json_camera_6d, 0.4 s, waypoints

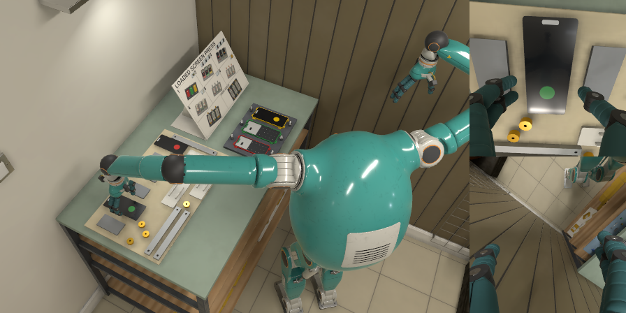R 662 -233 1594, 0 62 79, -97 18 -15, 126, tips 0 -75 146, 12 74 147, -12 74 147. L -422 175 1653, 1 62 78, 45 -70 55, 81, tips 0 50 146, 12 -49 147, -12 -48 147. Base. Camera 2262, 0 -62 -79
{"right": {"position": [0.662, -0.233, 1.594], "rotation": [0.235, 0.766, -0.599, -0.972, 0.183, -0.147], "gripper": 0.126, "thumb": [0.000, -0.075, 0.146], "index": [0.012, 0.074, 0.147], "middle": [-0.012, 0.074, 0.147]}, "left": {"position": [-0.422, 0.175, 1.653], "rotation": [-0.893, -0.346, 0.288, 0.450, -0.703, 0.551], "gripper": 0.081, "thumb": [0.000, 0.050, 0.146], "index": [0.012, -0.049, 0.147], "middle": [-0.012, -0.048, 0.147]}, "base": [0.000, 0.000, 0.000]}

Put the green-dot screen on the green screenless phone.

{"right": {"position": [0.662, -0.233, 1.594], "rotation": [0.235, 0.765, -0.599, -0.972, 0.183, -0.147], "gripper": 0.126, "thumb": [0.000, -0.075, 0.146], "index": [0.012, 0.074, 0.147], "middle": [-0.012, 0.074, 0.147]}, "left": {"position": [-0.422, 0.195, 1.677], "rotation": [-0.897, -0.344, 0.278, 0.442, -0.709, 0.549], "gripper": 0.081, "thumb": [0.000, 0.049, 0.146], "index": [0.012, -0.048, 0.147], "middle": [-0.012, -0.048, 0.147]}, "base": [0.000, 0.000, 0.000]}
